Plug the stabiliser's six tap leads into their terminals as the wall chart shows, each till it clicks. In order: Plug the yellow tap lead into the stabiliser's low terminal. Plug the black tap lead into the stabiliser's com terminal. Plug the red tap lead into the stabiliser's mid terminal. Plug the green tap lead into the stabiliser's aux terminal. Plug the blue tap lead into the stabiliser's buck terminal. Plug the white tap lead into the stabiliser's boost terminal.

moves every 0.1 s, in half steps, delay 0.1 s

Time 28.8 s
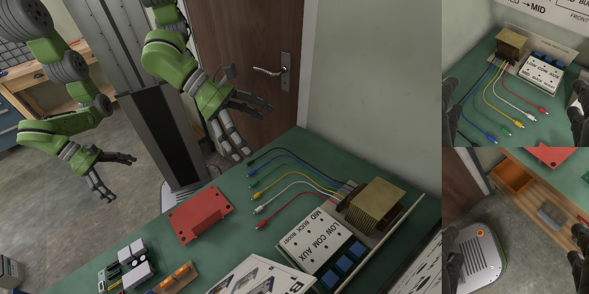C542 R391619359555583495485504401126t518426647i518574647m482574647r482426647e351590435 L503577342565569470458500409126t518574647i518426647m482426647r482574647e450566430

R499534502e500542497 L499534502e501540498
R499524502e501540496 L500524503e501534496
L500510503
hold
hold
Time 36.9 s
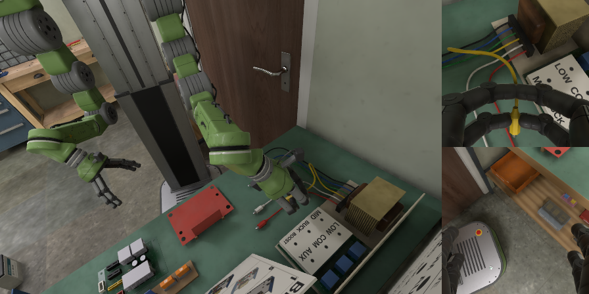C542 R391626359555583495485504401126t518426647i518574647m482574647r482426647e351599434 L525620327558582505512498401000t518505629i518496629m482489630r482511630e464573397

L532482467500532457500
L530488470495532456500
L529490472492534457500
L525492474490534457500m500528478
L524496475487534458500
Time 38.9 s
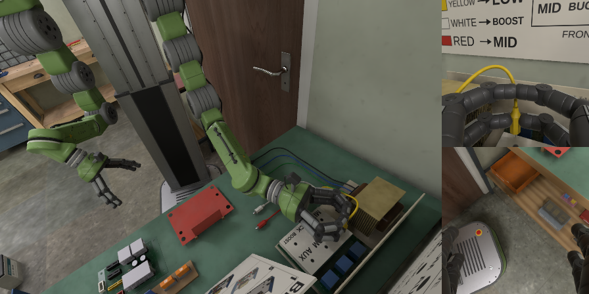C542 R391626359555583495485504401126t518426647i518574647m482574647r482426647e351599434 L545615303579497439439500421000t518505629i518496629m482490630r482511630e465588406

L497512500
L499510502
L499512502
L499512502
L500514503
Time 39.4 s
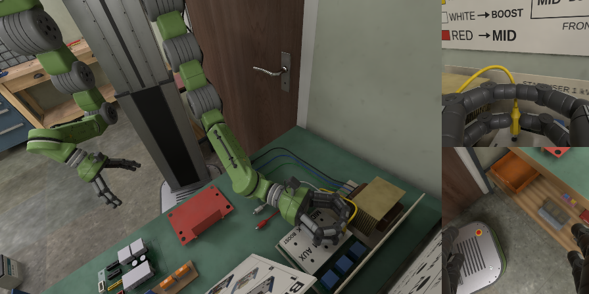C542 R391626359555583495485504401126t518426647i518574647m482574647r482426647e351599434 L544619303579496439439500421000t518505629i518496629m482490630r482511630e466587404

L499518504
L496522505
L496524505
L496524505
L495526506
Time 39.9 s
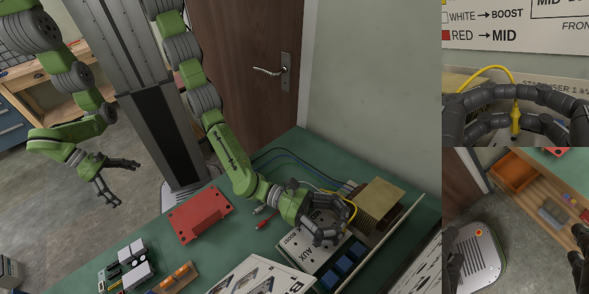C542 R391626359555583495485504401126t518426647i518574647m482574647r482426647e351599434 L544619303579495440439500420000t518505629i518496629m482490630r482511630e467585402

L497528508
hold
hold
hold
hold
L499504502502500501500
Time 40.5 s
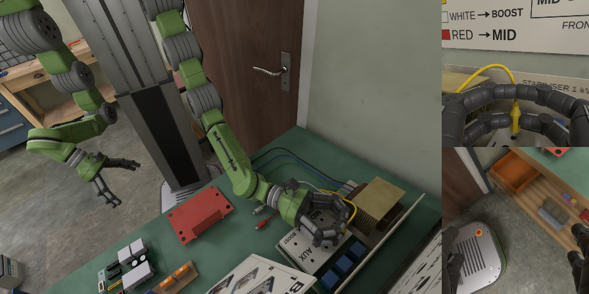C542 R391626359555583495485504401126t518426647i518574647m482574647r482426647e351599434 L544619303579495440439499420000t518505629i518496629m482490630r482511630e467585402

L496506505
L496502505502500501500
L495496506
hold
hold
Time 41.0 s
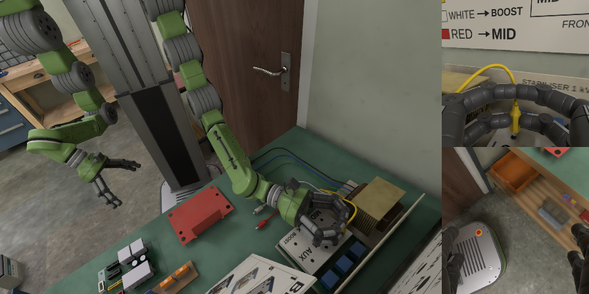C542 R391626358555583495485504401126t518426647i518574647m482574647r482426647e351599434 L544619303580497439439500420000t518505629i518496629m482490630r482511630e466587404

hold
hold
hold
L499502502
L500508503
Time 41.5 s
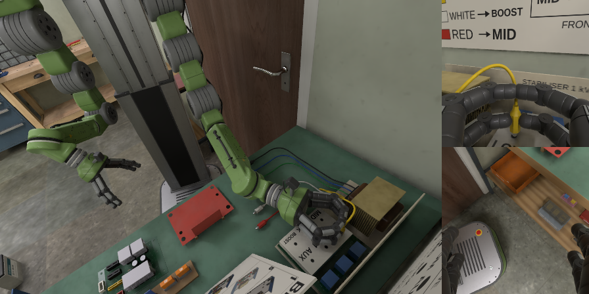C542 R391626359555583495485504401126t518426647i518574647m482574647r482426647e351599434 L544619303580497439439500420000t518505629i518496629m482490630r482511630e466587404

L499512502
L499516502
L498518503
L498520503
L498522503
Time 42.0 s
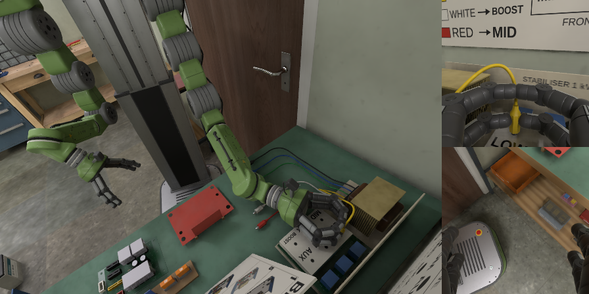C542 R391626359555583495485504401126t518426647i518574647m482574647r482426647e351599434 L544620303580496440440500420000t518505629i518496629m482489630r482511630e467586402

L498520503
L498518503
L498522503
hold
L498524503
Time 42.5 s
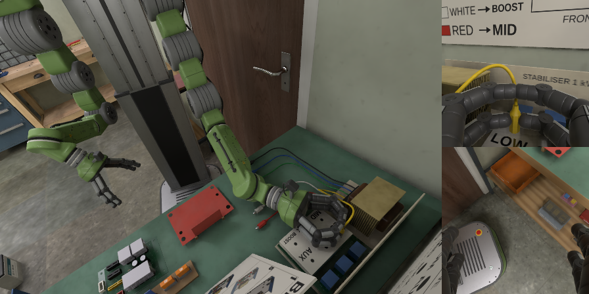C542 R391626359555583495485504401126t518426647i518574647m482574647r482426647e351599434 L544622303580496440440500420000t518505629i518496629m482489630r482511630e468584401

hold
hold
L500500500
L498496503
L498496503
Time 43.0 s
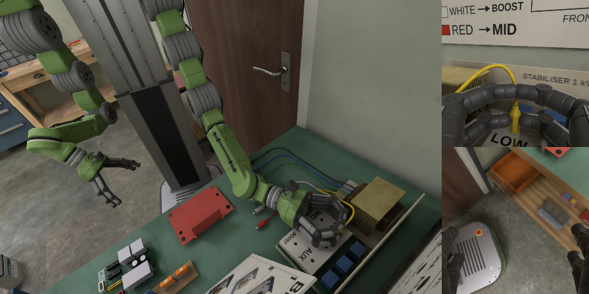C542 R391626359555583495485504401126t518426647i518574647m482574647r482426647e351599434 L544622303580496439439500420000t518505629i518496629m482489631r482511630e467585402

hold
hold
Lr500472478
Lt500490492i500517487m500521485r500479485
L499498502t500503499i500501497m500506495r500494495
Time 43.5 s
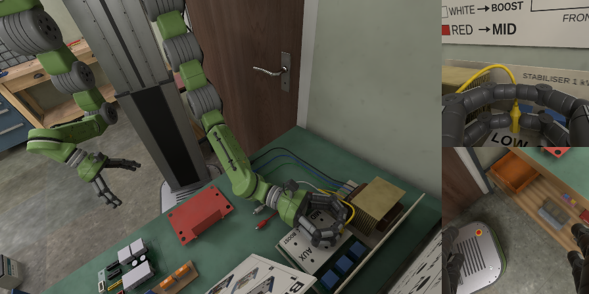C542 R391626359555583495485504401126t518426647i518574647m482574647r482426647e351599434 L544621303580497439439500420000t518505629i518496629m482489631r482511631e466586403

L495498504t500512502i500488501m500494499r500505499
L484492515t500513503i500487502m500492500r500507500
L471486528502500501500t500509502m500492501r500508501
L464476545506496509500m500496501r500504501
L462464554513492520500
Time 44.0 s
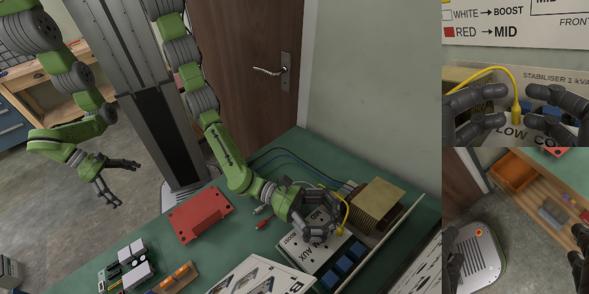C542 R391626358555583495485504401126t518426647i518574647m482574647r482426647e351599434 L540620307580499440440500420018t518518631i518484630m482482630r482518630e463590409

Re501502498 L465464556520486530500m500501500e466492559
L470470553523482540500
L472478554522480544500
L472482557522478544500
L469486564521474546500
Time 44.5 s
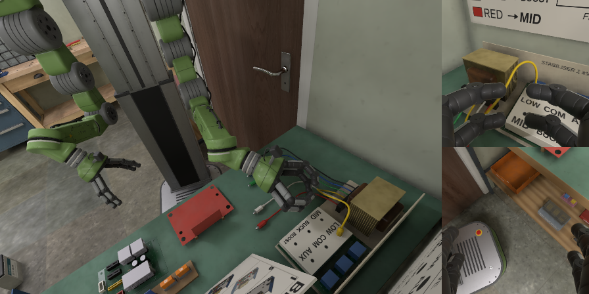C542 R391626359555583495485504401126t518426647i518574647m482574647r482426647e351599434 L531613323582535454452498412020t518518631i518483631m482482631r482518631e455589424

L467490570518470546500
L464494575515468546500
L463498580511466546500
L462502581508464546500
L461506578505462544500
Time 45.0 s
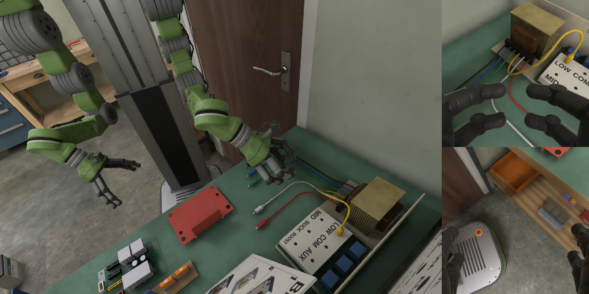C542 R391626359555583495485504401126t518426647i518574647m482574647r482426647e351600434 L522612343568571481478495403020t518518631i518483631m482482631r482518631e454582426

L460510577502460544500
L462516577500460543500
L464520575497458540500
L466522569493458540500
L468524563491458538500
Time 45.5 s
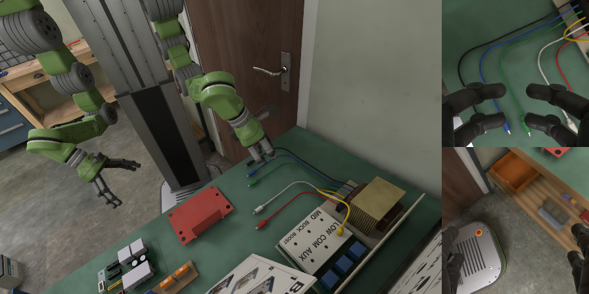C542 R391626359555583495485504401126t518426647i518574647m482574647r482426647e351600434 L510616363539592498514492401020t518518631i518483631m482482631r482518631e454578431

L470526557490456537500
L474530548486456535500
L477534540484458531500
L484532531489468522500
L491528518493480512500
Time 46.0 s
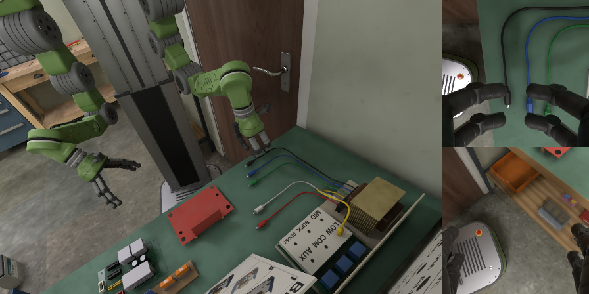C542 R391626359555583495485504401126t518426647i518574647m482574647r482426647e351600434 L502624376510599494552490415020t518518631i518483631m482482631r482518631e452580439

L496518509498490506500
hold
L499500502500500500500
hold
L499502502t500497500i500503500m500503500r500497500
L500514500500502503500t500498499i500503499m500503499r500497499
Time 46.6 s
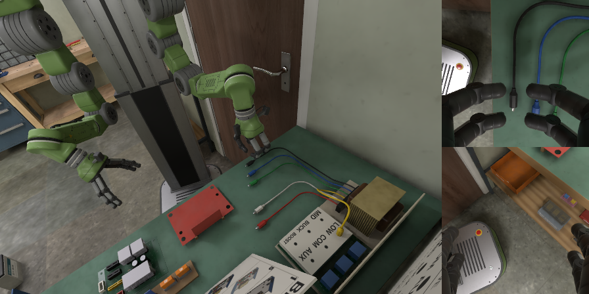C542 R391626359555583495485504401126t518426647i518574647m482574647r482426647e351600434 L502627377506600493557491418020t518518631i518483631m482482631r482518631e451582441

L501528498504502505500t500492495i500511494m500511494r500489494
L501540498t500497500i500502500m500503500r500497500
L500544500502500501500t500496498i500507497m500507497r500493497
L499534502t500502502i500497503m500497503r500502503
L499518502500500500500t500499499i500503499m500503499r500496499
